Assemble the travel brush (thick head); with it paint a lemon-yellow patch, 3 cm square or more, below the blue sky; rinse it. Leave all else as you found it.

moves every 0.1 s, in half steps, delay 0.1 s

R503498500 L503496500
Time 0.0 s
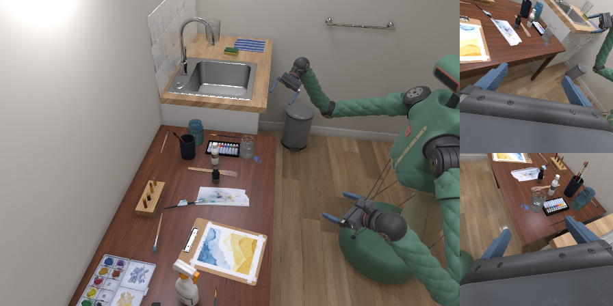C543 R572724610447556437415464539110e673788684 L602727432448543574573478565110e722786366

R503496500 L501494502
R502490503e498494497 L501490502e496490498
R502484503e498488497 L504484502e497484500
R504478502e499482496 L504476502e499476498
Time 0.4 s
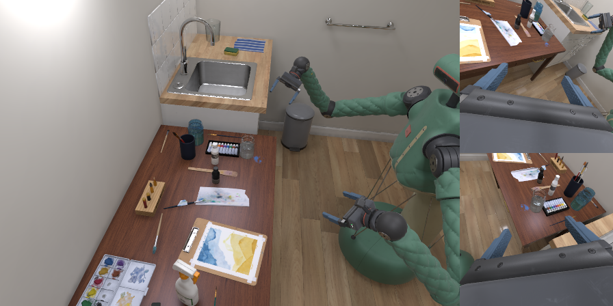C543 R572723610447557437415464539110e673788684 L602726432448543574573478565110e722785366

R503472500e499476496 L504472502e499470498
R501464502e498468497 L501464502e497462500
R501458502e498462497 L501458502e497458500
R504456502e498460497 L503454500e496454498
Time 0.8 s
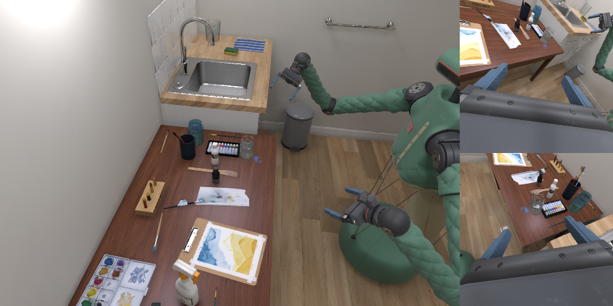C543 R572717609447557437415464539110e673782684 L602719432448543574573478565110e722779366

R504450502e495456496 L504448502e495450496
R501444502e492452496 L504442502e492446493
R501450502e495456496 L501448502e495450496
R504456502e498460497 L501456502e496454498
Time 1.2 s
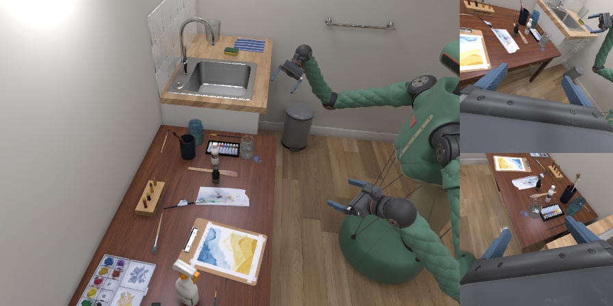C543 R572706609447557437415464539110e672772684 L602708432448543574573478565110e721769365

R504456502e498460497 L504458502e497456500
R503454500e495458496 L504454502e496454498
R501458502e496462495 L503456500e496454498
R502456503e496460495 L501454502e496454498
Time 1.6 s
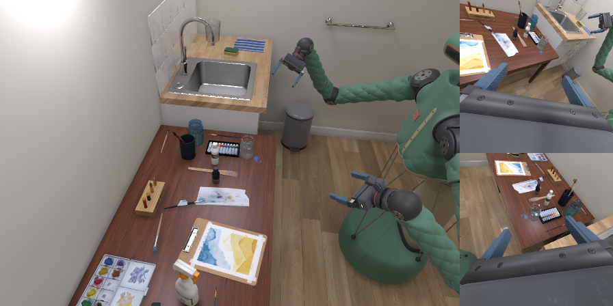C543 R572697609447557437415464539110e672762684 L602699432448543574573478565110e721760365

R504458502e499462496 L502458503e497456500
R503454500e498458497 L504454502e499452498
R503454500e496458495 L504454502e498452497
R502454503e496458495 L503454500e496452498
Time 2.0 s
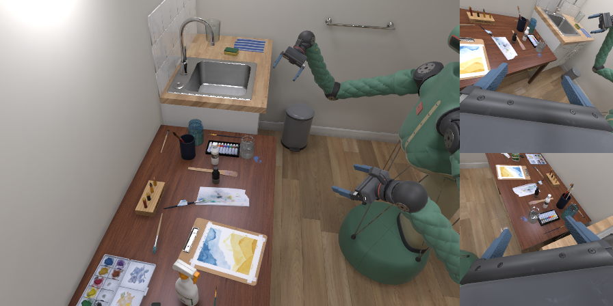C543 R572687609447557437415464539110e672753684 L602690432448543574573478565110e721751365

R502456503e498458497 L501454502e496452498
R502452503e495456496 L502450503e495450496
R504454502e495458496 L504452502e495452496
R503460500e496464495 L503460500e497458500
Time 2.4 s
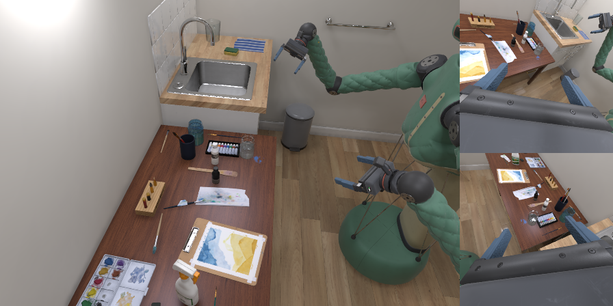C543 R572678610447557437415464539110e672744684 L602680432448543574573478565110e721741365

R503458500e496462495 L503458500e496456498
R503456500e496460495 L504454502e496454498
R504458502e498460497 L504456502e496454498
R502458503e496462495 L502458503e496456498
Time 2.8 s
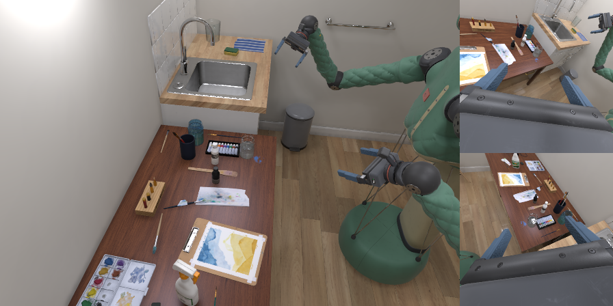C543 R572668609447557437415464539110e672733684 L602671431448543574573478565110e721730365

R502458503e496462495 L502458503e496456498
R504456502e496460495 L504454502e496454498
R504456502e496460495 L503456500e496454498
R504454502e496460495 L503454500e495452496
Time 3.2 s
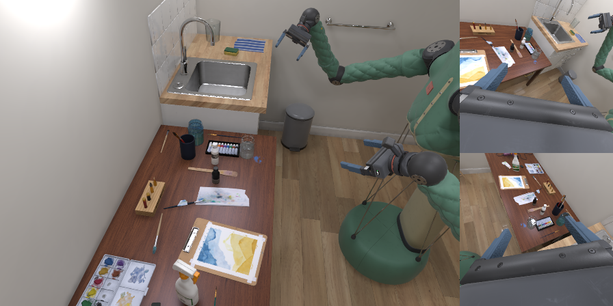C543 R572660609447557437415464539110e672726684 L602663432448543574573478565110e721724365

R503458500e496460495 L504456502e496454498
R501458502e496460495 L504456502e496454498
R502456503e496460495 L502456503e496454498
R504452502e494456495 L502452503e495450496
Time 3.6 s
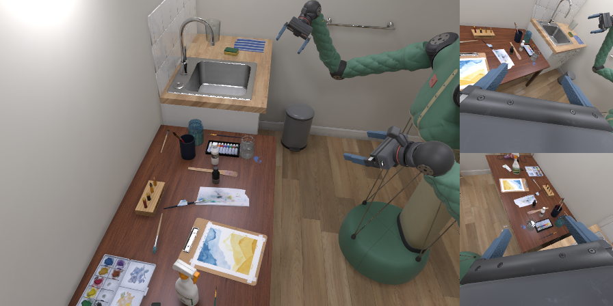C543 R572651609447557437415464539110e672717684 L602654431448543574573478565110e721715365

R504458502e496462495 L504458502e496454498
R504456502e496460495 L504456502e496454498
R504456502e496458495 L504454502e496452498
R502454503e496458495 L504452502e495450496
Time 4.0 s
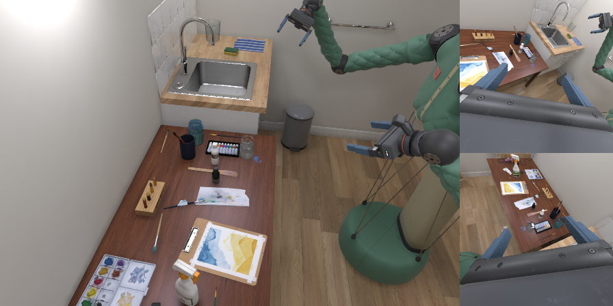C543 R572642609447557437415464539110e672708684 L602645432448543574573478565110e721706366

R502454503e495458494 L504454502e495450496
R504456502e495460494 L503454500e495452496
R504456502e496460495 L503456500e495454496
R504458502e496460495 L502456503e496454498
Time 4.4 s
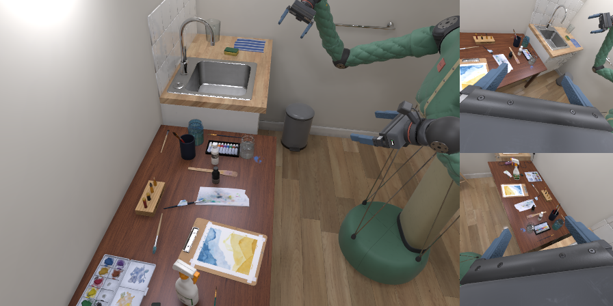C543 R572633609447557437415464539110e672699684 L602636431448543574573478565110e722697365

R504462502e498462494 L502462503e497456500
R504468502e501466494 L504466502e500460500
R502476503e498476494 L504474502e497470500
R502482503e495484494 L504480502e496478498
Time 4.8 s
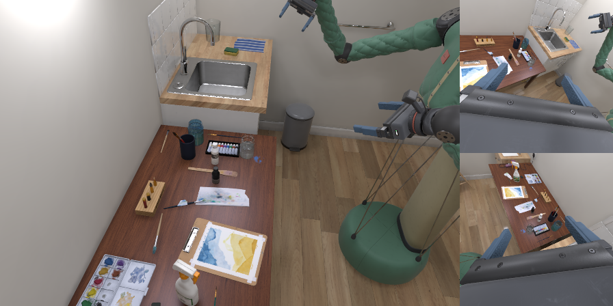C543 R572625610447557437415464539110e673690684 L602628431448543574573478565110e722687366

R501488502e494492495 L504488502
hold
hold
hold
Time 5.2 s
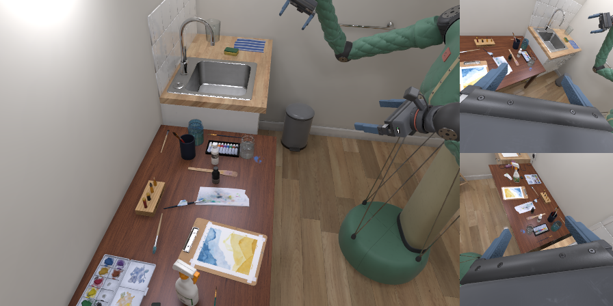C543 R572624609447557437415464539110e673689684 L602627431448543574573478565110e722686366

hold
B501501500
B504504501
L501496502 B508507502
B511510503
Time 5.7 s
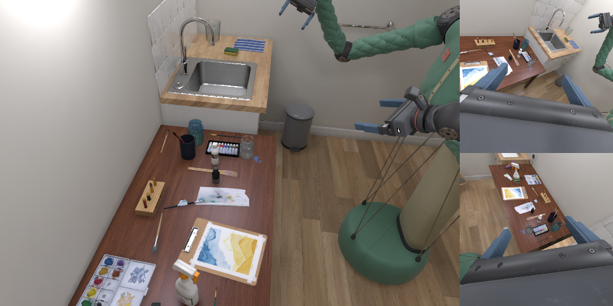C543 R571624608447556437415463538110e671688682 L601627430447543573573478565110e721686365

B515514504
B518517505
B521519506
B524522506
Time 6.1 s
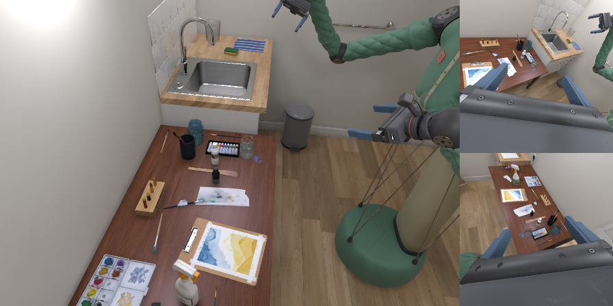C543 R560624599448557436415464537110e659688675 L593627421446543573572478566110e715686358

B527524507
B529527508
B531529508
B533531509
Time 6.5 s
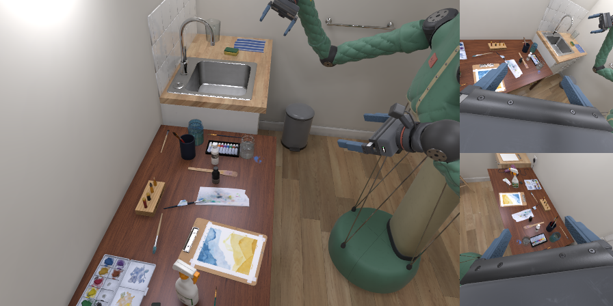C543 R547624587449557435414464535110e647688667 L583627411445543572570478567110e707686351

B536533510
B537534510
B537535510
R506496505 B540537511
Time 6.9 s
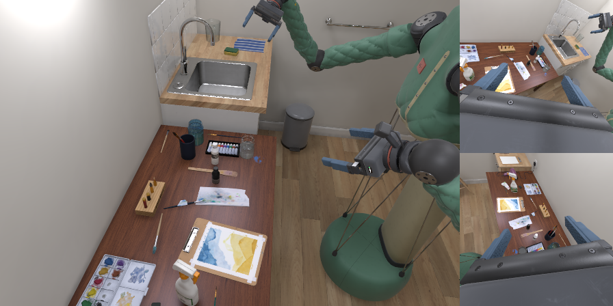C543 R528624569451557434413464533110e626688652 L569627393443543570568478569110e695686338

B541537511
B540537510
B540538510
B540537511
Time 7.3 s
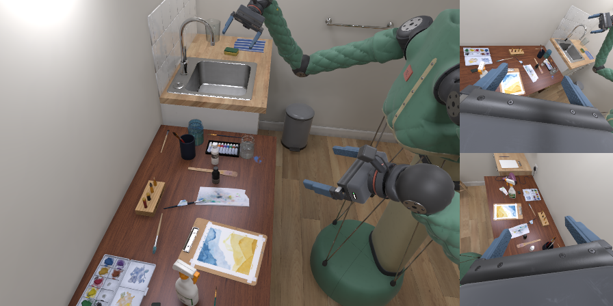C543 R507624549453557432412464530110e603688635 L554627374441543568566478572110e682686323

B538535511
B538536510
B537534510
B536533510
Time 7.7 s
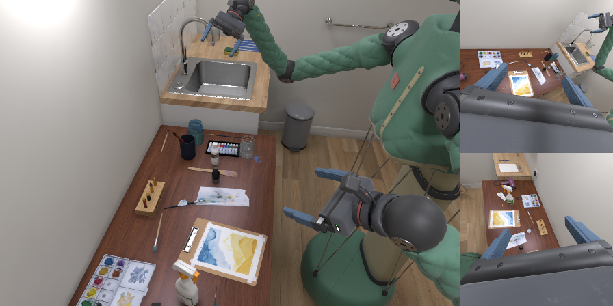C543 R486624525456557430411464527110e575688613 L539627353438543566564478574110e667686304

B533530509
B531529508
B528526507
B526524507
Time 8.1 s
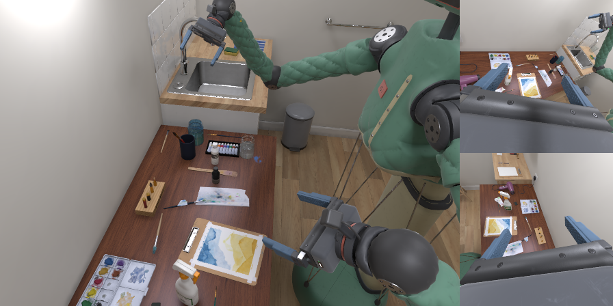C543 R470624508458557429410464525110e559688598 L528627337437543564562478575110e657686292

B524522507
B521519505
B517516504
B514513504
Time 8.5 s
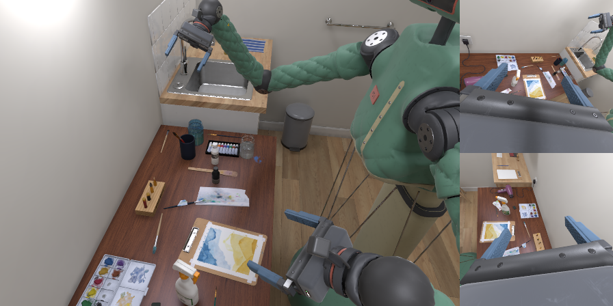C543 R461624497459557429410464523110e549688590 L521627327436543563561478576110e652686285

B511510503
B507507502
B504503501
hold
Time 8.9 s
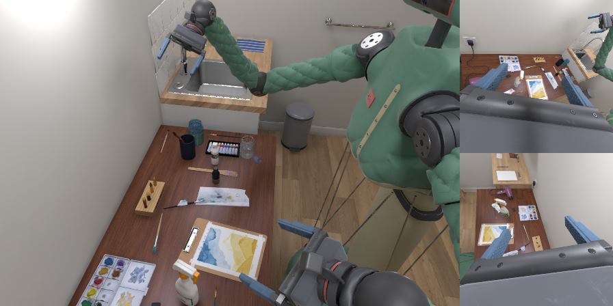C543 R457624492459557428410464523110e543688584 L518627322435543563560478577110e649686280

hold
hold
hold
hold
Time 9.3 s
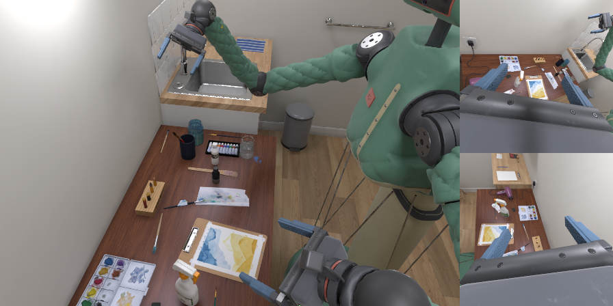C543 R457624492459556428410464523110e542688584 L518627323435543563560478577110e649686280

hold
hold
hold
hold
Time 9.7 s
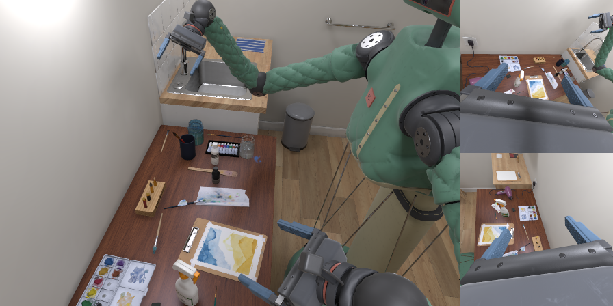C543 R457624492459557428410464523110e542688584 L518627322435543563560478577110e648686280

R504498502
R500502497499502498500
R496506488499504496500e491496492
R492512479500506493500e488490494
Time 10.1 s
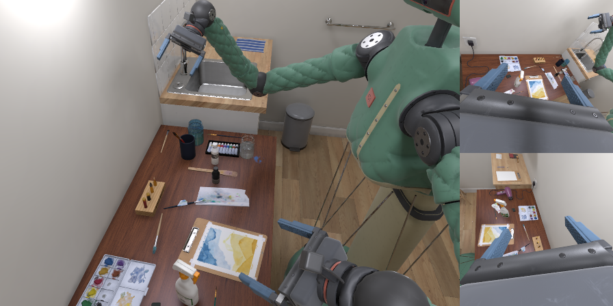C543 R456625491459557428409465524110e542689583 L518627323435543563560478577110e648686280

R488518471500508490500e488488494
R485526464500510487500e486486491
R483534458499512486500e484484492
R481542452501516484500e484482495
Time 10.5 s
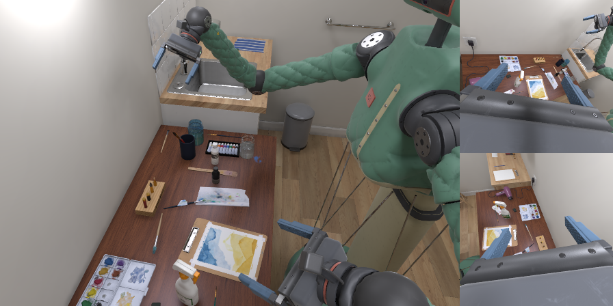C543 R453630483460561431409472529110e540686583 L518627322435543563560478577110e649686280

R480550447501520482500e480480490
R478556444501520482500e479478488
R478568444501522482500e480478490
R478574444501526482500e480474490
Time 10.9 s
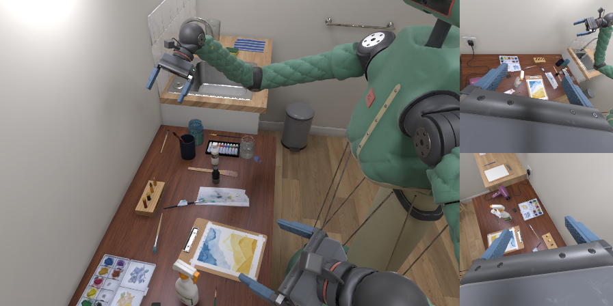C543 R448643471459567438411485542110e537682582 L518627322435543563560478577110e648686280

R479584446501528482500e479472488
R480592450501530482500e477470490
R483598458502530483500e478470491
R482604466502532486500e478468491
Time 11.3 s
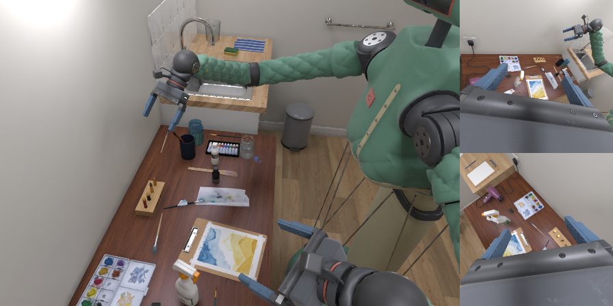C543 R443663459457574448421496561110e533675582 L518627322435543563560478577110e649686280

R484610475503534488500e480468490
R486612485502532489500e480468490
R488614494503532490500e480466490
R489618508502532493500e481468492
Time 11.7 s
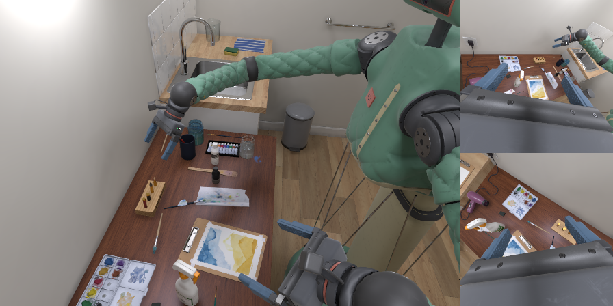C543 R439688453453579461438501579110e530668581 L518627322435543563560478577110e649686280

R489612518502532496500e482470489
R490610530502530496500e483470490
R492604536502528499500e483468490
R494600545502528499500e484472489
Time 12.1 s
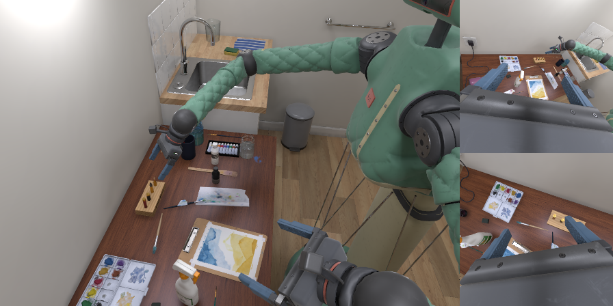C543 R436714457448581475458502591110e527661582 L518627322435543563560478577110e649686280

R494590549502526499500e487472492
R495584556501522502500e488472494
R496574558501520502500e490478493
R496566558501518502500e491478494
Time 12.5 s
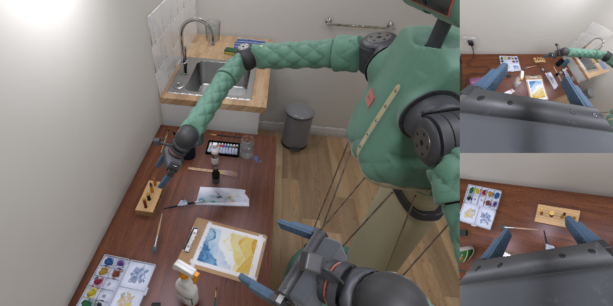C543 R434736470443581487478500597110e525653583 L518627322435543563560478577110e648686280

R498558557500516503500e489484488
R500548553500514503500e491484492
R499538548501512502500e490484490
R498530541501510502500e492492489
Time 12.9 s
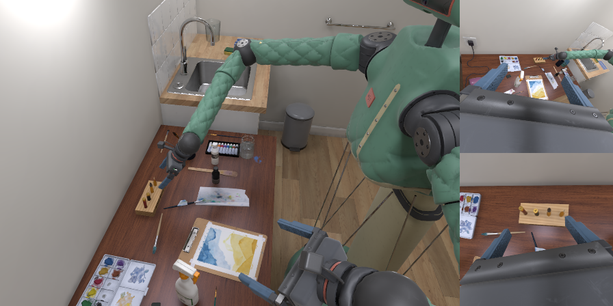C543 R433747480441580492487500599110e524649583 L518627322435543563560478577110e649686280

R500522530500506500500e494498489
R502516523500504500500e494498489
R504506515500504500500e492496489
hold
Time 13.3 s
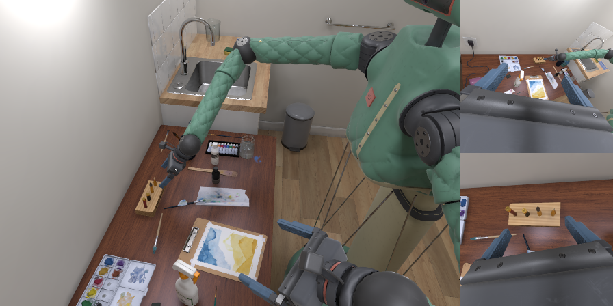C543 R432752486440580495492500600110e524647584 L518627322435543563560478577110e649686280

hold
R501498502
hold
hold
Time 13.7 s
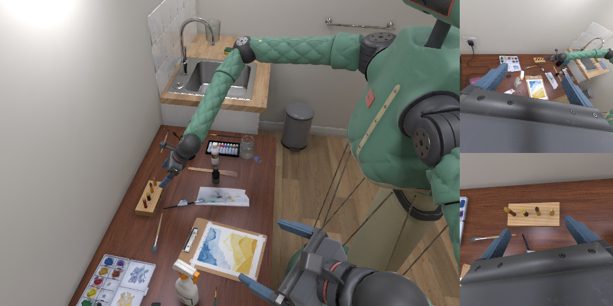C543 R432752486440580496493500600110e524646584 L518627322435543563560478577110e648686280

hold
R504494502
hold
R502494503
hold
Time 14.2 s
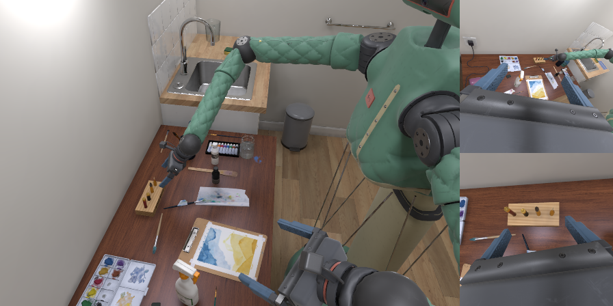C543 R432751486440580496493500600110e524646584 L518627322435543563560478577110e648686280

hold
hold
R494510502500500500460
R487522502500500500460
R482528503498500501460
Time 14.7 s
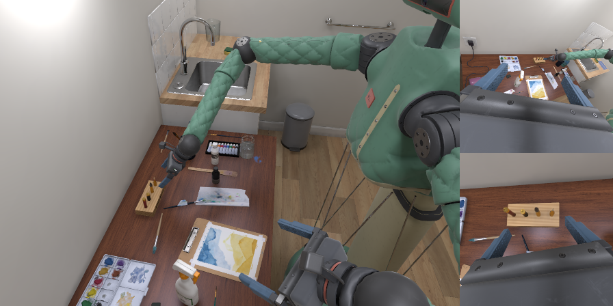C543 R431753486440580496493500600110e524647583 L518627322435543563560478577110e648686280

R481526502
R482526503500500500460
R482526503500500500460e488516467
R482524503501500502478
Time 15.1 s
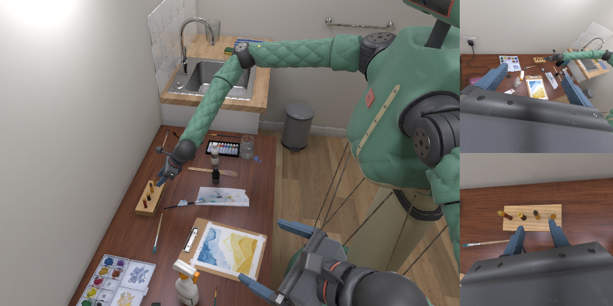C543 R427760487440580496493500600039e523651580 L518627322435543563560478577110e648686280

R481524502
R478530501
R476534501
R474534499
